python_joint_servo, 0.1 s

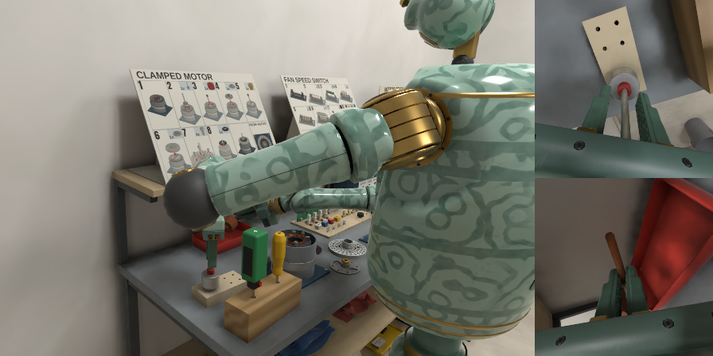R joints 39 9 -52 70 3 -30 -53, 635 -5 104, 83 40 -40, -27 -34 -90, 7. L joints 63 47 -76 98 100 -102 -42, 458 250 107, -1 0 -100, -84 55 1, 32. Torso joints 393. Base. Camera -194 779 548, 65 -71 -27, -73 -68 5
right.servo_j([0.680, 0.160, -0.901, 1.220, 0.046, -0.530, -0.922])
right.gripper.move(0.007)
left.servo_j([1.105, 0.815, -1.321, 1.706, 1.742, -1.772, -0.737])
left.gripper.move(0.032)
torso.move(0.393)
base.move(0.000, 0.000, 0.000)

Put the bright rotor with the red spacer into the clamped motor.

right.servo_j([0.736, 0.073, -0.853, 1.032, 0.092, -0.483, -0.869])
right.gripper.move(0.000)
left.servo_j([1.104, 0.816, -1.321, 1.708, 1.742, -1.771, -0.736])
